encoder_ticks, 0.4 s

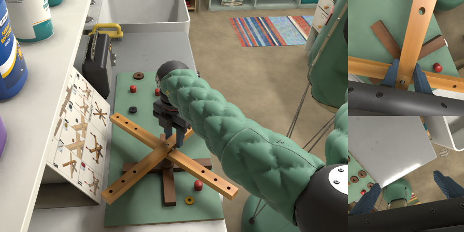R joints 110 59 -106 109 -80 88 -131, 733 -332 270, 0 0 -100, 0 -100 0, 110. L joints 106 75 -119 131 85 -78 -61, 550 377 107, -1 0 -100, -89 45 1, 29. Torso joints 701. Camera 399 1017 769, 17 -73 -66, -97 -24 1
3295,2714,847,3290,1134,3047,558,110,3258,2903,696,3542,3011,1163,1351,29,701

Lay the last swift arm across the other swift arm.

3295,2714,847,3290,1134,3047,558,110,3243,2900,692,3538,2996,1176,1354,0,701
